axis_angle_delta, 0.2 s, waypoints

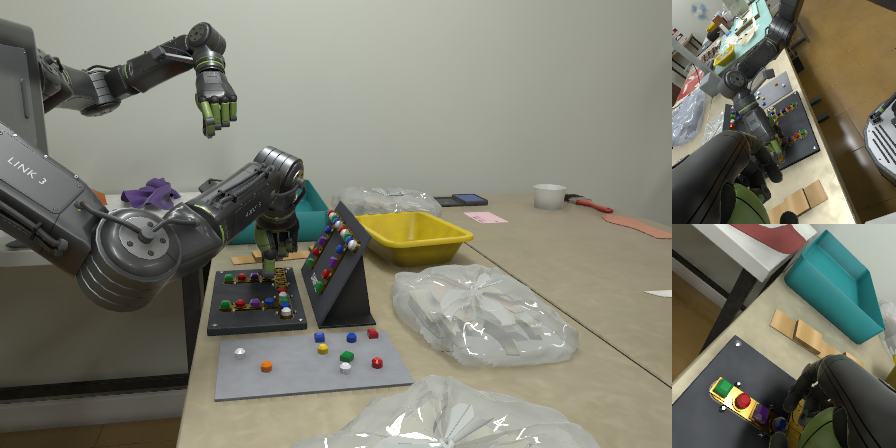R 446 98 781, 0 0 -100, -1 100 0, 11, tips 18 27 107, 18 64 108, 7 44 70, -10 40 62, -21 39 56. L 343 338 997, 0 0 -100, -17 99 0, 17, tips 17 -25 106, 17 -70 108, 6 -44 74, -10 -40 66, -21 -39 59. Base. Camera 420 -847 1098, 15 96 -23, 99 -15 0

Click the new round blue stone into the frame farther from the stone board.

right position: 0.2 -1.0 0.5; gripper: 1.2; thumb: 0.0 0.1 0.0; index: 0.0 0.2 0.0; middle: 0.0 0.0 0.4; ring: 0.0 0.0 0.2; little: 0.0 0.0 0.2
left position: 0.0 0.0 0.0; rotation: 0.70 -0.72 -0.04 0.1; gripper: 1.7; index: 0.0 0.0 0.0; middle: 0.0 0.0 0.0; ring: 0.0 0.0 0.0; little: 0.0 -0.1 -0.1
base: 0.0 0.0 0.0
